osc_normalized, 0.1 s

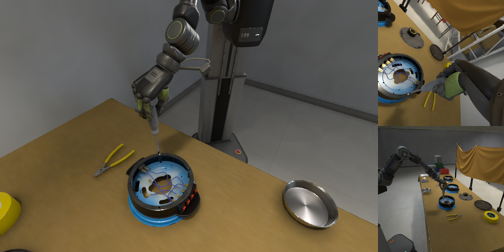R 487 -452 264, -8 -11 -99, 58 -81 5, 18, tips 18 32 113, 25 65 113, 9 66 114, -12 41 61, -26 46 51. Camera 909 -435 579, -73 16 -66, 20 98 2

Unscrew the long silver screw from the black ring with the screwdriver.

[-0.008, -0.003, -0.001, -0.003, -0.004, -0.309, 0.94, 0.000, 0.000, 0.000, 0.000, 0.000, 0.000, 0.000, 0.000, 0.000, 0.000, 0.000, 0.000, 0.000, 0.000, 0.000]
